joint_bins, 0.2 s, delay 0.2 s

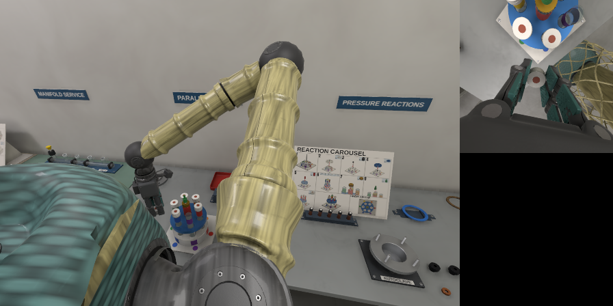R joints 113 17 61 126 -83 -60 -9, 498 71 210, 0 0 -100, -94 -35 0, 28. Torso joints 746. Base. Camera -48 -234 789, 84 4 -54, 3 -100 -4

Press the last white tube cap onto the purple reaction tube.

133 144 123 134 128 126 116 34 127 128 128 128
